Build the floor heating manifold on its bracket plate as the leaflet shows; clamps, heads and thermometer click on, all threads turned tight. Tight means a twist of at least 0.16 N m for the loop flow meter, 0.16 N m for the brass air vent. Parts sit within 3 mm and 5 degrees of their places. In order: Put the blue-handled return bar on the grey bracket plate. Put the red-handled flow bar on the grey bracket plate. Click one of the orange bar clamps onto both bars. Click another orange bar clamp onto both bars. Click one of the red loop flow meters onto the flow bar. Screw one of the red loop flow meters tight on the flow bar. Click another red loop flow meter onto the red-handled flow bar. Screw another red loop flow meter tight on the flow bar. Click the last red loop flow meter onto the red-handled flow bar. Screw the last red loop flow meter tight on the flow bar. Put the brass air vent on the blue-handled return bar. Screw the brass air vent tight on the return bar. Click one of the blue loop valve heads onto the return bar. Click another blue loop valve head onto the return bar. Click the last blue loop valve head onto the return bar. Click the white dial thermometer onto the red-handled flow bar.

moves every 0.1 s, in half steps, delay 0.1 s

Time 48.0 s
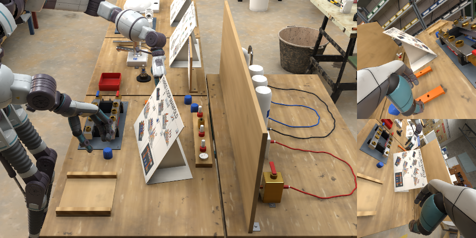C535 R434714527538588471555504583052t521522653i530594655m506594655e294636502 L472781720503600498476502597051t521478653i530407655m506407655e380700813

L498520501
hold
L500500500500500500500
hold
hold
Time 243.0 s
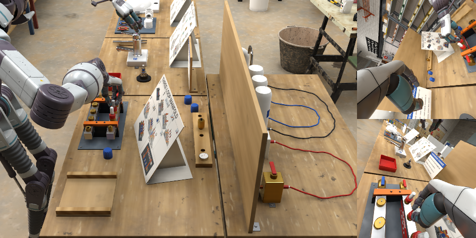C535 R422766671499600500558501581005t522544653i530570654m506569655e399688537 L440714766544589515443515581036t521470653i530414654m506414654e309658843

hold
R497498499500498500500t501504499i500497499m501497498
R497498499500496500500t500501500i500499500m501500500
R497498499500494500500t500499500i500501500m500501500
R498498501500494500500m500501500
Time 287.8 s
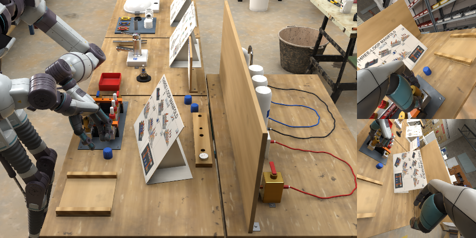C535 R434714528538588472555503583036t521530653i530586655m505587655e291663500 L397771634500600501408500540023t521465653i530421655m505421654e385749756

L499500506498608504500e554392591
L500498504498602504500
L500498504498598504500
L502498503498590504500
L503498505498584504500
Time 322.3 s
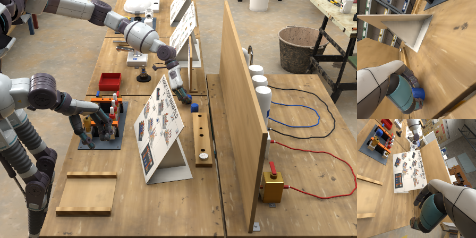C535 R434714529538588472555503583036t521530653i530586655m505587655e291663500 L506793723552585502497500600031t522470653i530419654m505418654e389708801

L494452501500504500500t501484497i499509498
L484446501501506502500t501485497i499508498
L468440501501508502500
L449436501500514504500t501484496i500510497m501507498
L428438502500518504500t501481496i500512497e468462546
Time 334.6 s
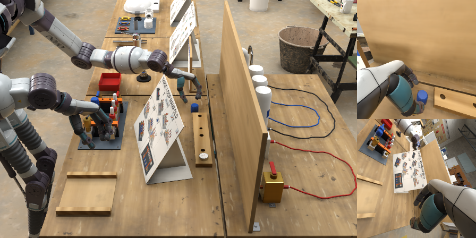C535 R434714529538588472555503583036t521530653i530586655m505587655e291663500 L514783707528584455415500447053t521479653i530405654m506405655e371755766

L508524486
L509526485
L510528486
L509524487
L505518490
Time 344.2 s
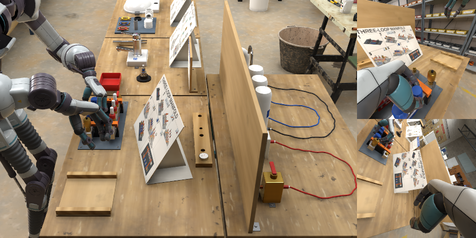C535 R434714528538588472555503583036t521530653i530586655m505587655e291663500 L398774656476586456412500548031t523468653i530417654m506418655e332757790

Lt500495499i500503499m500502499
Lt500501500i500499500m500499500
hold
Li500499500m500499500
Lt500501500i500499500m500499500
Lt500503500i500497500m500497500
Lt499506500i500493500m500493500
L500498500t499508500i500491500m500491500
L499482498m500492500
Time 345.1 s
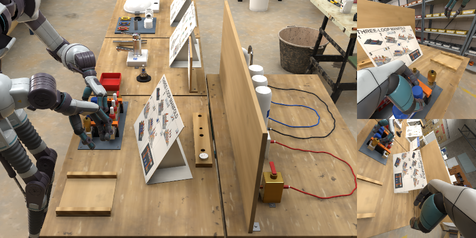C535 R434714529538588472555503583036t521530653i530586655m505587655e291663500 L398774656475586456412499547044t523474654i530410655m505411655e333757790

L501464497
L507452493501502497500t499501500
L518448484502506492500
L536442471504514483500
L547438459507520474500
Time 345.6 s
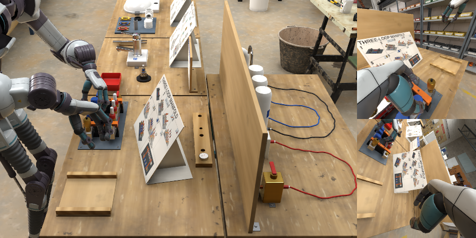C535 R434714529538588472555503583036t521530653i530586655m505587655e291663500 L400763654478587457413503550054t521479654i530405655m505405655e339757788

L556436453510524463500
L559436451512528455500
L559438451511532453500
L557440452512536455500
L560444456513538457500
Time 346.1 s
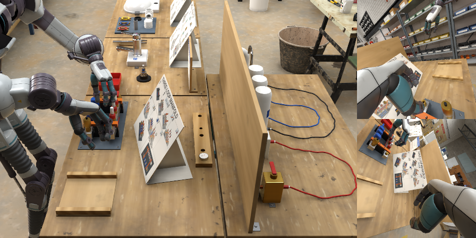C535 R434714528538588471555503583036t521530653i530586655m505587655e291663500 L417747642503595469435525572054t521479654i530405655m505405655e365753777

L562444456511540458500
L567446456512544462500
L571444456512546467500
L578444456514546473500
L581446456514544477500
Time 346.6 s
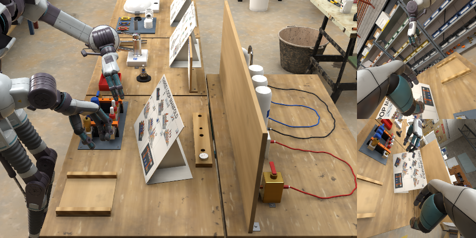C535 R434714529538588471555503583036t521530653i530586655m505587655e291663500 L436732630526593475479531593054t521479654i530405655m505405655e392735771

L578452458513540483500
L570458465510534486500
L559468473508526490500
L548476479507518493500
L540484485506514494500
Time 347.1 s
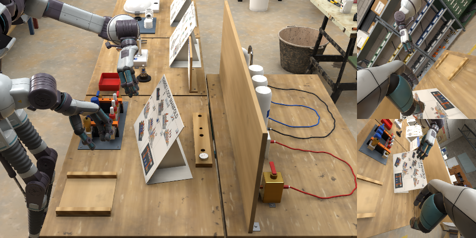C535 R434714528538588472555503583036t521530653i530586655m505587655e291663500 L454721621531592476513521597054t521479654i530405655m505405655e411715761

L532486487504510495500
L517492494
hold
L501500502
hold
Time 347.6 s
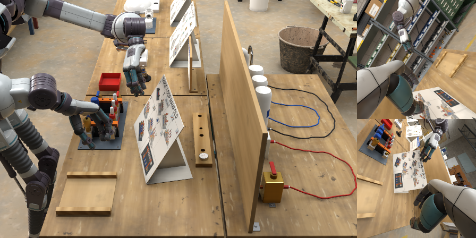C535 R434714528538588472555503583036t521530653i530586655m505587655e291663500 L460719619532592477519517597054t521479654i530405655m505405655e415710756

L500500500 B501500500
B508496500
B520488500
B533480501
B543475501
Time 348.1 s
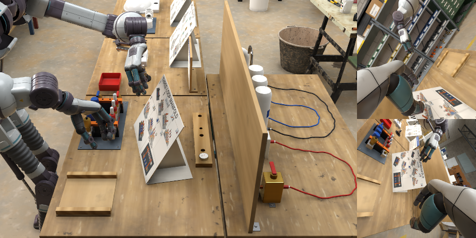C535 R437713527539587471555503583036t521530653i530586655m505587655e295663498 L464717617533591476519518596054t521479654i530405655m505405655e419710754

B547472501
B545473501
B538478501
B526486500
B511494500
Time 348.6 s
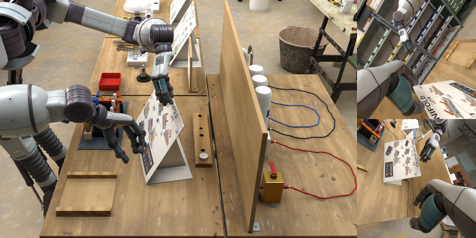C535 R464715513538588472555503584036t521530653i530586655m505587655e319663485 L490720603532592477519517597054t521479654i530405655m505405655e442710742

hold
hold
hold
hold
hold
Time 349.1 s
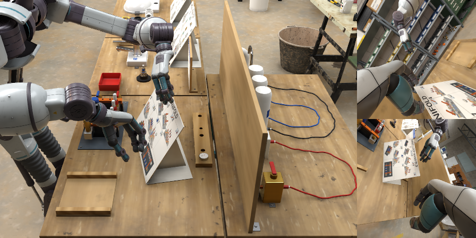C535 R463714513539588472555503584036t521530653i530586655m505587655e321663484 L489718604533592477519518597054t521479654i530405655m505405655e444710740

hold
hold
hold
hold
hold
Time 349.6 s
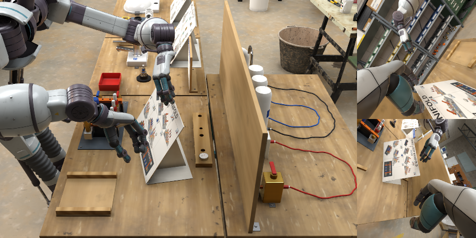C535 R464714513539588472555503584036t521530653i530586655m505587655e322663484 L490719604533592477519518597054t521479654i530405655m505405655e445710740

Le507474512
L502500499e516446525
Le518430529
Le517430527
Le516430525
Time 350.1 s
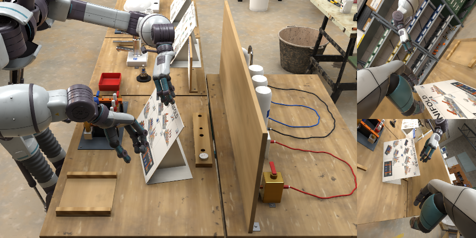C535 R464714513538588472555503584036t521530653i530586655m505587655e322663484 L490719603533592477519517597054t521479654i530405655m505405655e447701744

Le514430522
Le513428518
Le511426514
Le509428511
L500498500e507426507
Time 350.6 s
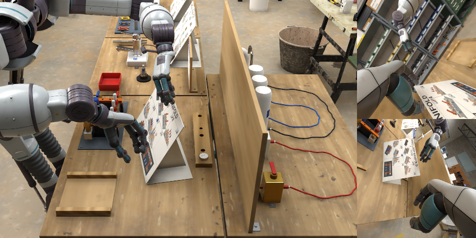C535 R464714513538588472555503584036t521530653i530586655m505587655e322663484 L490719603533592477519517597054t521479654i530405655m505404655e451681749

Le507428503
Le506428501
Le503428498
Le503426493
Le502428492
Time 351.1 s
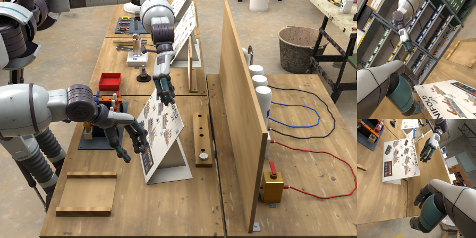C535 R464714513539588472555503584036t521530653i530586655m505587655e322663484 L490719603533592477519517597054t521479654i530405655m505404655e453662750

Le501440490
hold
hold
hold
hold
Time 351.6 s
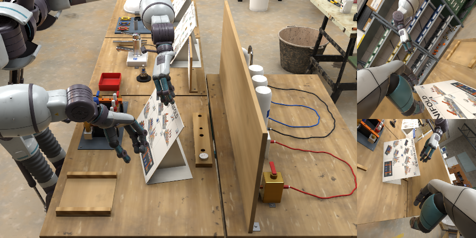C535 R464714513538588472555503584036t521530653i530586655m505587655e322663484 L490719603533592477519517597054t521479654i530405655m505404655e453650749

hold
L515494493502504499500
L535490488502508496500e508510479
L549492484504510495500e511516469
L559498482505508497500e514522465
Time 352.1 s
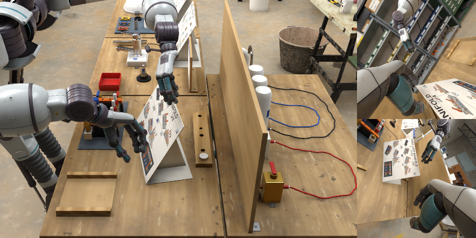C535 R464714513539588472555503584036t521530653i530586655m505587655e322663484 L495717602533591477523516596054t521479654i530405655m505404655e454651747

L572508483503504498500e515532460
L584522488503502498500e513540457
L582546496504500500500e511550458
L572572502505500504500e510558459
L556594510508500509500e508560460
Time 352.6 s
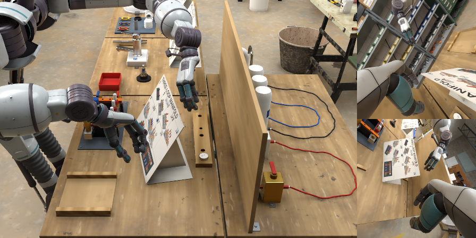C535 R464714513538588472555503584036t521530653i530586655m505587655e322663484 L514724599532592480526512596054t521479654i530405655m505404655e457661736

L543598513510498513500e504556457
L531602511513498518500e502554450
L524604511515500521500e502552440
L518606510517500523500e502552431
L514606508515500524500e497554424
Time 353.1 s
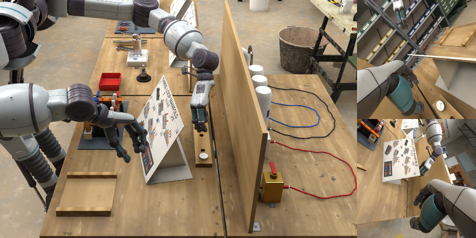C535 R464714513538588472555503584036t521530653i530586655m505587655e322663484 L523752603517598490525506597054t521479654i530405655m505404655e458677722

L509598504513500520500e493550424
L507592503512498516500e492546430
L504574502509498511500e491538444
L501558502e492530460
L501544502503500501500e493522474
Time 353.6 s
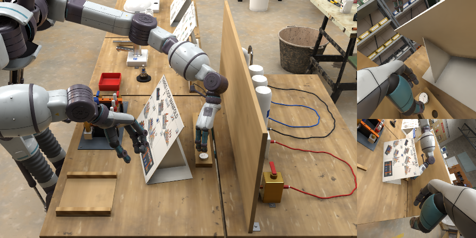C535 R464714513538588472555503584036t521530653i530586655m505587655e322663484 L525775604500600499524501597054t521479654i530405655m505404655e457691704

L500538500e493518478
L500526500e497514488
Le501502497
L500498500500500500500
hold
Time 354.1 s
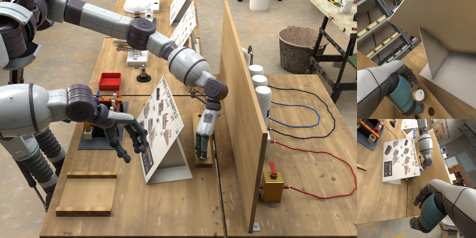C535 R464714513539588472555503584036t521530653i530586655m505587655e322663484 L525782604500600500524500597054t521479654i530405655m505404655e455695699

L500500500
L499506498
L498512497
L497518499
L499520498
L499522498
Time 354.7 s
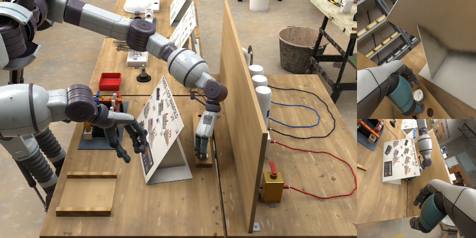C535 R464714513538588472555503584036t521530653i530586655m505587655e322663484 L524784604500600500524500597054t521479654i530405655m505404655e455696699

L499522498
L501520502
L500518500
L500510500
hold
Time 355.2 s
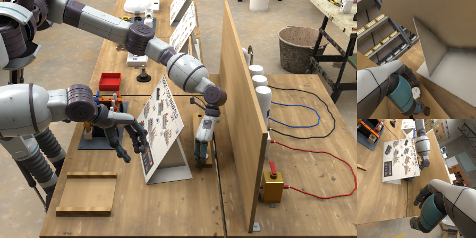C535 R464714513538588472555503584036t521530653i530586655m505587655e322663484 L524789604500600500524500597054t521479654i530405655m505405655e453699696

Lm501500500
hold
Lt500497500i500502500m501502500
L500504500t500494500i500505500m500506500
L500502500
Li500505500m500506500
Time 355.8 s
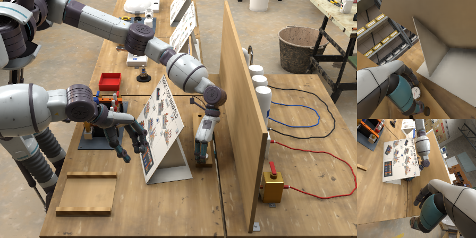C535 R464714513538588472555503584036t521530653i530586655m505587655e322663484 L524789604500600500524500597049t521478654i530407655m506408655e453699696

Lt500494500i500505500m500506500
Li500505500m500501500
Lt500494499i500505500
Lt500493499i500505500
Li500501500
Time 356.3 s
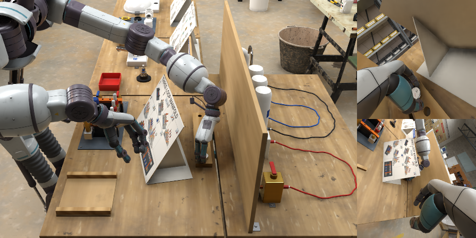C535 R464714513538588472555503584036t521530653i530586655m505587655e322663484 L524789604500600500524500597039t521472653i530414655m506411655e453699696

Lt500495500
Lt501494499i500505499m500503499
Lt501488497i500511497m500506498
Lt502481495i500515496m500508497
Lm500507498
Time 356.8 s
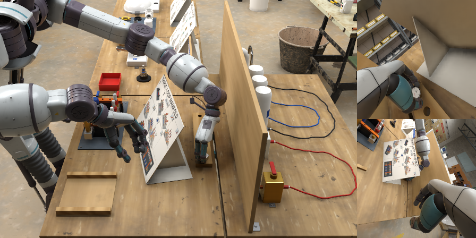C535 R464714513539588472555503584036t521530653i530586655m505587655e322663484 L524789604500600500524500597033t521469653i530417654m506413654e453699696

Lm500507498
Li499512497
hold
L500498500
L500482500
L500464500
L501446502499500498500e514466529
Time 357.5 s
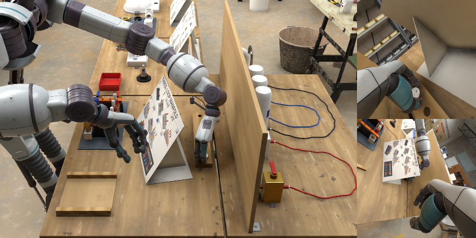C535 R464714513538588472555503584036t521530653i530586655m505587655e322663484 L524788604500600500524500597032t521468653i531418654m505413654e454699697

L498438504498500497500t501484497i499510498m501506499e514460538
L496424505496500493500t501487497i499509498m501505499e515456559
L494412506492500486500t501488497i499508498e514452576
L492402510487500480500t501485496i499510497m500506498e510448595
L490392514483500473500t501483496i499511497e504444604
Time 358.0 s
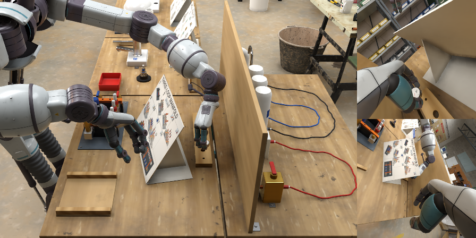C535 R464714513538588472555503584036t521530653i530586655m505587655e322663484 L524770604506600497524501597033t521468653i530418655m506413655e457688710

L484394519482500471500t501481495i499512497m501507498e497446608
L479394520481500469500m501507498e491448602
L478396521482502471500e487450596
L475396525484502475500e483448586
L469404529487500480500e480446578
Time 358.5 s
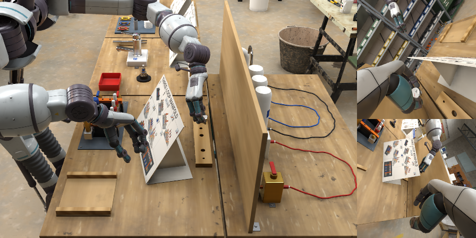C535 R464714513539588472555503584036t521530653i530586655m505587655e322663484 L521741608533593483526509596032t521468653i530418655m506413654e456672737

L462404531490500485500e478442570
L450412533494500490500e475442565
L441424537497500495500e474444564
L427440541e471450563
L416458543e468458562
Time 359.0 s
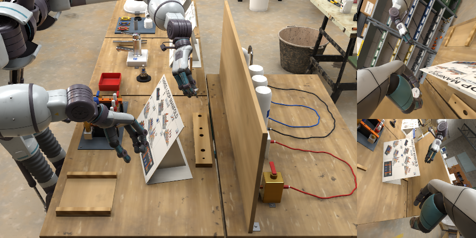C535 R464714513539588472555503584036t521530653i530586655m505587655e322663484 L510716617546586476527513596032t521468653i530418655m506413654e450655757

L408478541500502504500e466466559
L401502538501502506500e467478553
L401524534501500506500e470492547
L403536530501500506500e473502540
L407544525501502509500e478512533
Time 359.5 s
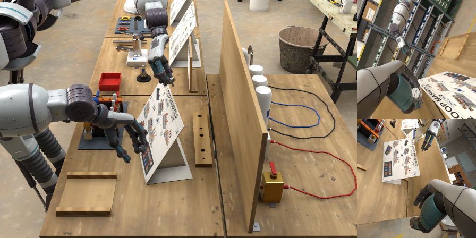C535 R464714513539588472555503584036t521530653i530586655m505587655e322663484 L485712627544586476527513596032t521468653i530418655m506413654e441647772

L409552521502502511500
L413558519504500514500
L416562517508500516500
L419564513510500520500e501524502
L419568510511502521500e507520493
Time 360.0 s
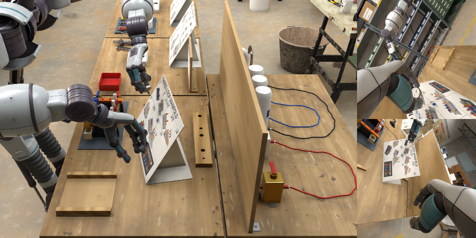C535 R464714513539588472555503584036t521530653i530586655m505587655e322663484 L460726633535591478526513596032t521468653i530418655m506413654e437654779

L423568508513502525500e512520485
L426572506515500528500e516524476
L428572505518500529500
L430574506519500526500
L436572503515500521500
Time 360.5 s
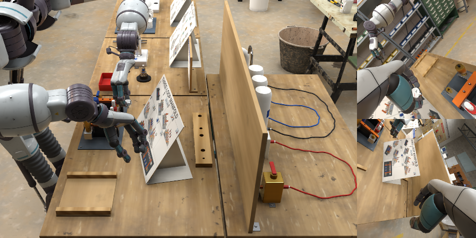C535 R464714513539588472555503584036t521530653i530586655m505587655e322663484 L439745636514599490524506597032t521468653i530418655m506413654e440660775

L444566502511500517500
L453554501506500510500t501484496i500510497m501506498e510532482
L463544502504500507500t501486497i500509498m501505499
L473536503t501487497
L479532501i499508498
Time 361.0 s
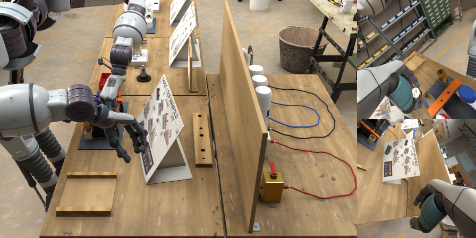C535 R464714513538588472555503584036t521530653i530586655m505587655e322663484 L424761637501600499523500597032t521468653i530418655m506413654e443670769

L488518500t501488497
hold
hold
hold
L500504500500504500500
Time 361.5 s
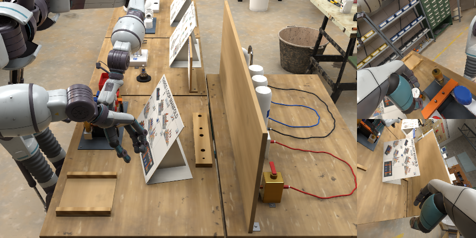C535 R464714513539588472555503584036t521530653i530586655m505587655e322663484 L421765637500600500523500597033t521469653i530418655m506413655e443674769

L498508501500506500500
L497508499500506500500
L497508499500504500500
L500512500
L501516502500502500500
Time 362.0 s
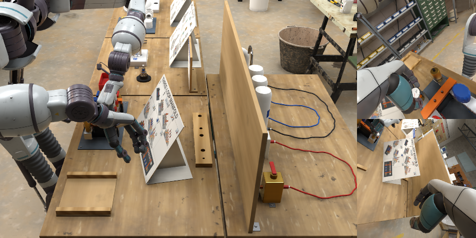C535 R464714513538588472555503584036t521530653i530586655m505587655e322663484 L421767637500600500527500596033t521469653i530418655m506413655e444674767

L500516500
L500514500
L501516502t501485497i500510497
L501518502t501484496i500511497m500507498
L501518502t502482496i499512497
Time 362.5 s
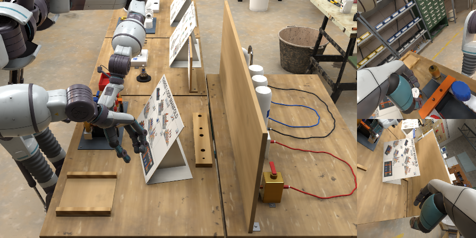C535 R464714513539588472555503584036t521530653i530586655m505587655e322663484 L421771637500600499528501596032t521468653i530418654m506413655e444676767

L501514502
L501514502
L504516502
L504516502
hold
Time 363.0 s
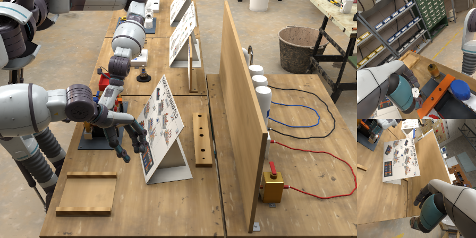C535 R464714513539588472555503584036t521530653i530586655m505587655e322663484 L420773637500600499528501596031t521468653i529418654m506413654e443678767

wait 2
L504504502
L504500502
L503498501
L501496502
Le502490499
